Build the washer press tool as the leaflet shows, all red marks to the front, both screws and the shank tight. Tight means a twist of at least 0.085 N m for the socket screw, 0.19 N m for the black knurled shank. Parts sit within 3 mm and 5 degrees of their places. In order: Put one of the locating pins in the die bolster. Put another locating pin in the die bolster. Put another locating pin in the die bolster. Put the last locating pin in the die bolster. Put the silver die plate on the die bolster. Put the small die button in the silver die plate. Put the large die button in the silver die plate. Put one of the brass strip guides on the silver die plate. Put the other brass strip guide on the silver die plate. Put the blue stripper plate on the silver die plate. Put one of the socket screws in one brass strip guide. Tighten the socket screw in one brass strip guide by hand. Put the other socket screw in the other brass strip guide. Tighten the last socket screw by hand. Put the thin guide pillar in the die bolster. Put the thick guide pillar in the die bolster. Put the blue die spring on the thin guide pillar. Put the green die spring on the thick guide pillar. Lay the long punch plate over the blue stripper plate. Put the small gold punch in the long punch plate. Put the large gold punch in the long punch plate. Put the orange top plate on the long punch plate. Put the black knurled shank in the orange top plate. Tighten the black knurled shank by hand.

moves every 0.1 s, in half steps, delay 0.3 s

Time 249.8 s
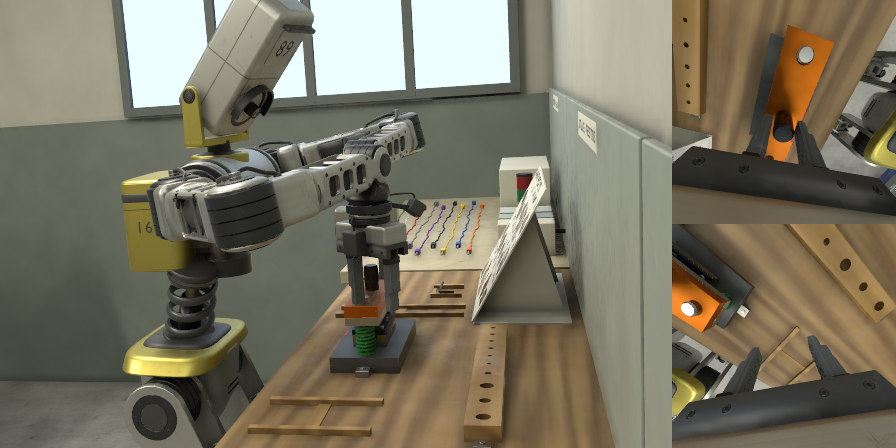C509 R508586565500600500565500424065e468538506 L509588620500600500400500505032e532528688

L500500500500382500500
L500500500500382500500e494478498
L498498499500382500500
L500500500500380500500
L500500500500388500468
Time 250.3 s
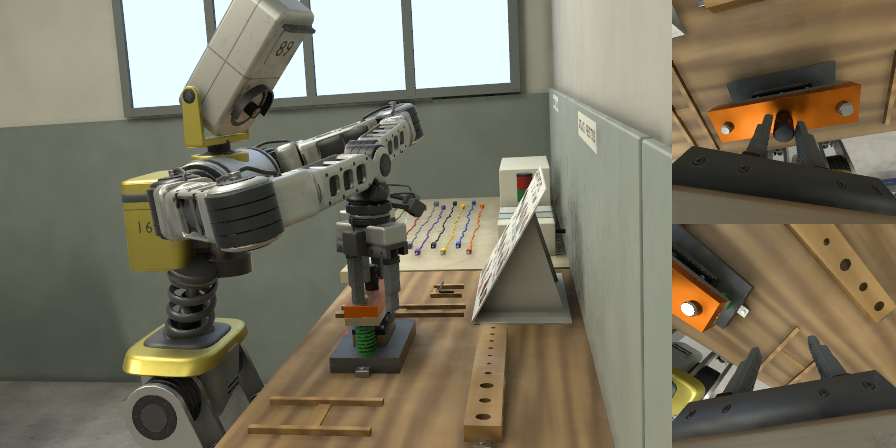C509 R508586565500600500565500424065e468538506 L509588620499600500449500414032e531524688

L500500500500430500500
L500500500500474500500
hold
L500500500500508500500
L500500500500550500500
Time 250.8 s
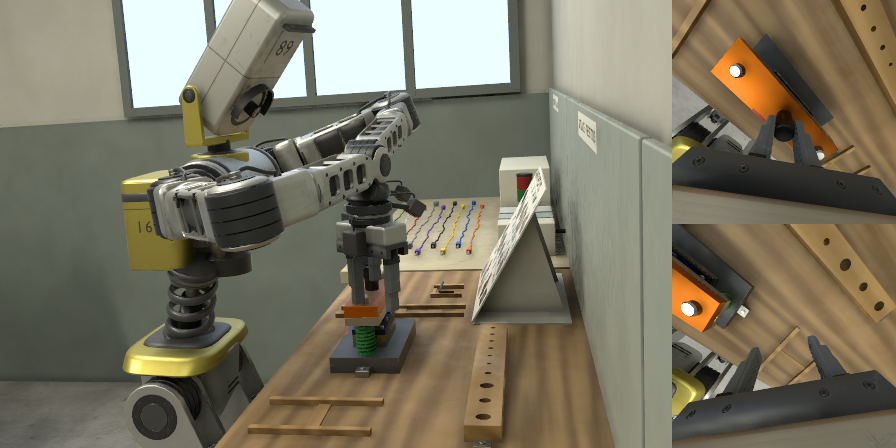C509 R508586565500600500565500424065e468538506 L509588620499600500540500409024e530519688

L500500500500594500500
L500500500500614500500e504514498
L500500500500618500500
L500500500500618500500
L500500500500618500500
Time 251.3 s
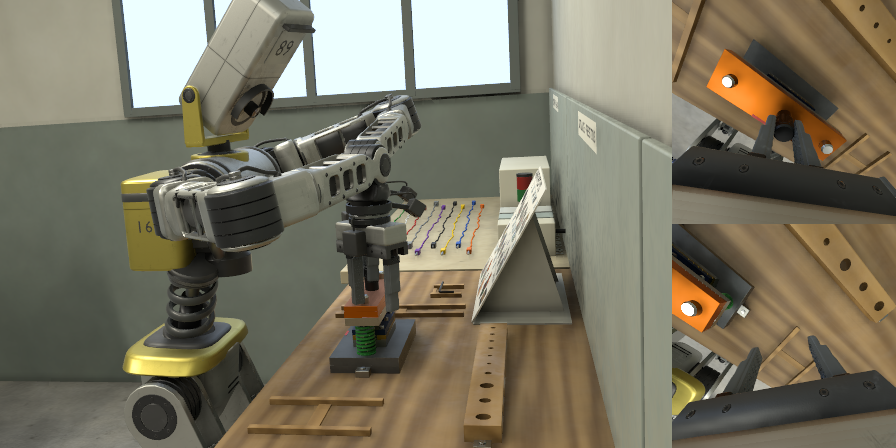C509 R508586565500600500565500424065e468538506 L509588620499600500509500400024e530521688

L500498500500618500500
L500498500500618500500
L498498499500618500500e502510497
L498498499500620500500
L498498499500620500500
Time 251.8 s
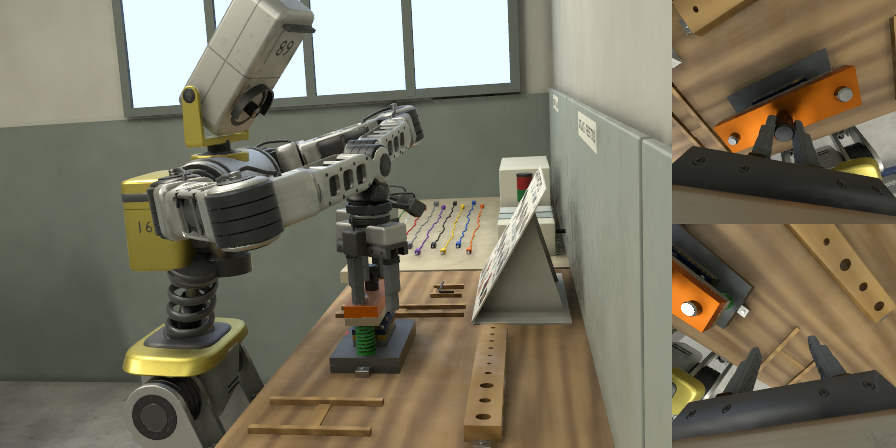C509 R508586565500600500565500424065e468538506 L509588620500600500416500446024e532526688

L498498499500618500500
L498498499500618500500
L498498499500618500500
L498498499500620500500e501508498
L498498499500620500500
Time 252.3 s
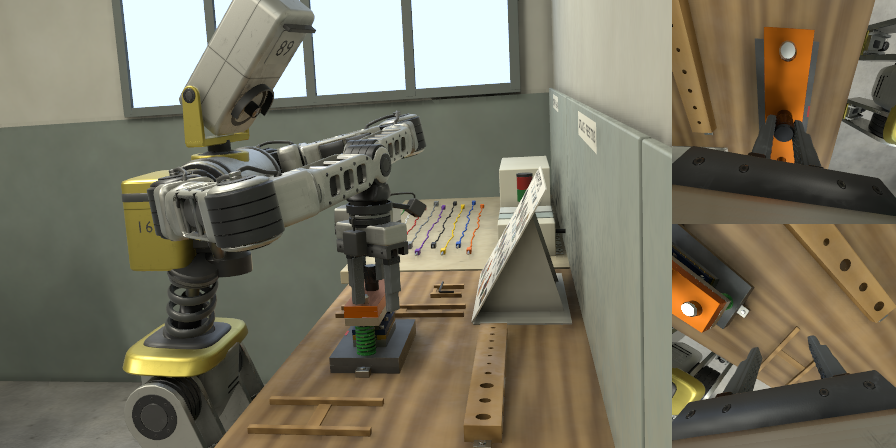C509 R508586565500600500565500424065e468538506 L509588620500600500413500549024e532530688

L498498499500618500500
L498496499500618500500
L498496499500620500500
L498496499500620500500
L498496499500618500500e500502500
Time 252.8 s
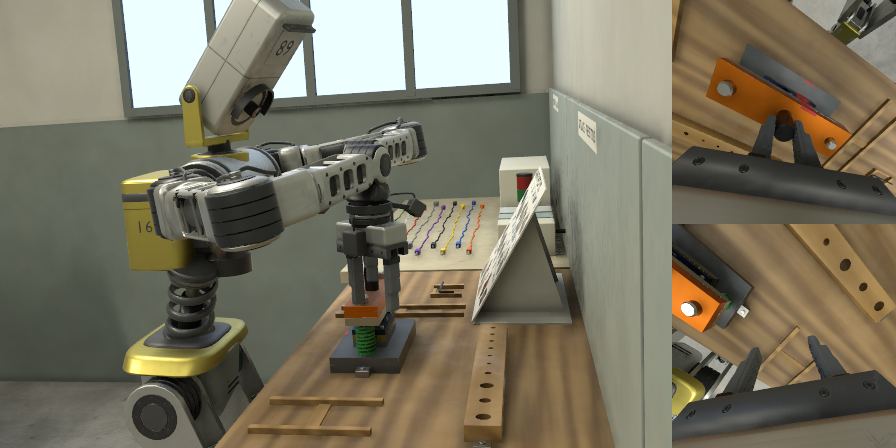C509 R508586565500600500565500424065e468538506 L509588620500600500503500600024e533534688

L498496499500618500500
L498496499500618500500
L498496499500612500500
L500496500500574500500
L500496500500530500500
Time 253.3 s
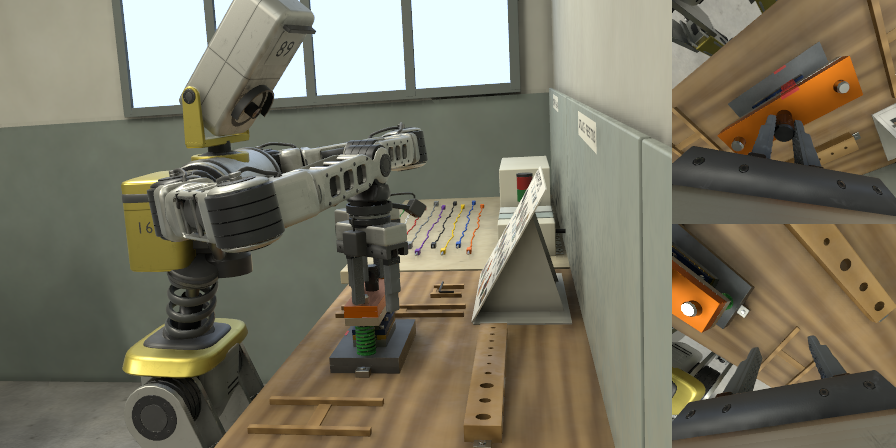C509 R508587565500600500565500424065e468538506 L509588620500600499590500544024e533537688

hold
hold
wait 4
L500496500500502500510
L500496500500502500508
L499498502500500500500
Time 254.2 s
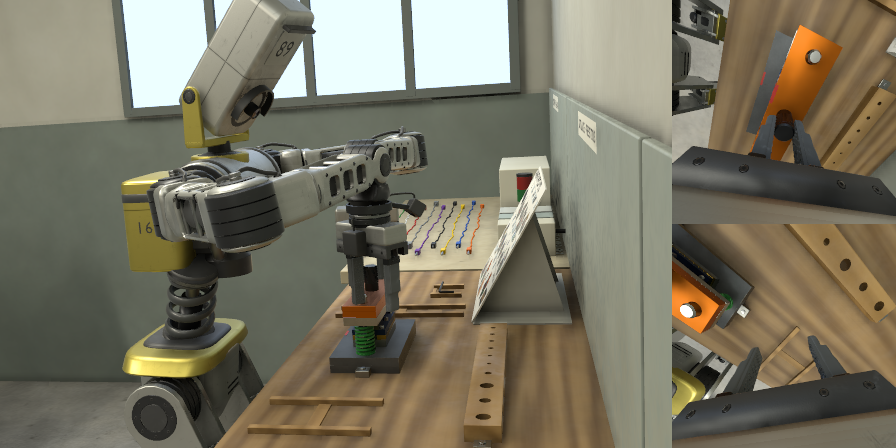C509 R508586565500600500565500424065e468538506 L509588620500600499600500492024e533538688

hold
L500486500
L500460500
L505446508500494500500
L514452523500482500500
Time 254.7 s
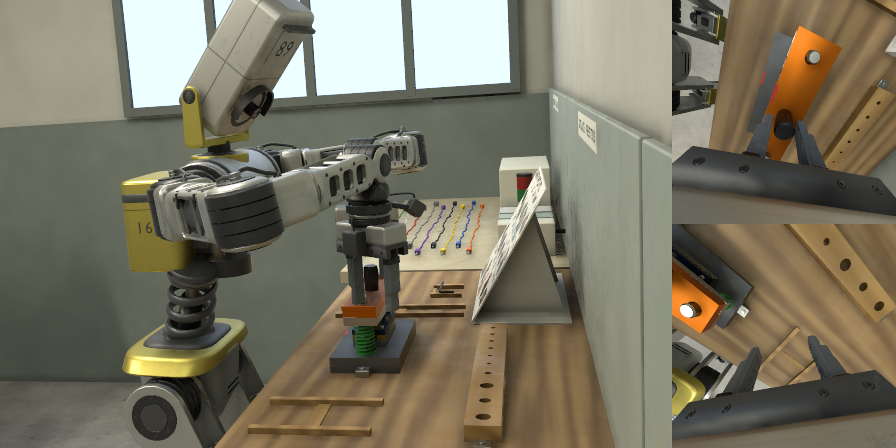C509 R508586565500600500565500424065e468538506 L509588620500600499600500492032e533538688

L529466544500466500500
L545476564500448500500e483482579
L556484580502434501500e475490591
L560490588502428501500e468500598
L561496591500428500500
